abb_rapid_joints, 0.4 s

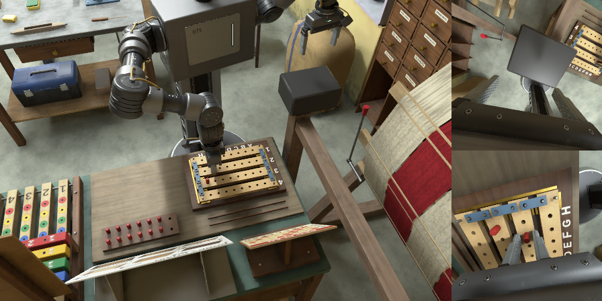R joints 104 22 -115 109 -67 5 96, 488 -171 64, 0 0 -100, -98 19 0, 25. L joints 156 32 -123 115 -76 51 161, 409 264 395, 0 0 -100, -2 -100 0, 110. Torso joints 681. Base. Camera 1230 -436 1129, -58 25 -78, 42 91 -2
T_ROB_R: MoveAbsJ [103.6,22.5,-115.4,109.4,-67.2,5.2,96.2], vmax, fine, tool0;
T_ROB_R: g_MoveTo 24.8;
T_ROB_L: MoveAbsJ [155.9,32.3,-123.3,114.6,-75.7,51.0,161.4], vmax, fine, tool0;
T_ROB_L: g_MoveTo 110.0;
Set_torso [680.8];
Set_base [0.0,0.0,0.0];

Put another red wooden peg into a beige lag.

T_ROB_R: MoveAbsJ [105.5,22.9,-114.3,110.1,-68.4,7.3,96.7], vmax, fine, tool0;
Set_base [-0.1,0.0,0.0];
